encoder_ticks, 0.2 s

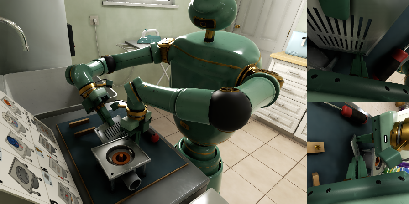R joints 82 33 -66 89 -94 89 5, 516 -41 84, -22 71 -67, -22 63 74, 4. L joints 111 18 -105 105 121 -92 40, 454 37 21, 1 2 -100, -96 -29 -1, 0. Torso joints 232. Base. Camera 754 494 499, -55 -68 -48, -81 59 8
2982,2427,1298,3066,982,3060,2099,4,3313,2249,853,3244,3430,1002,2507,0,232,0,0,2048

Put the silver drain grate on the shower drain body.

2990,2431,1295,3064,980,3069,2102,0,3317,2250,855,3248,3432,1003,2511,0,232,0,0,2048
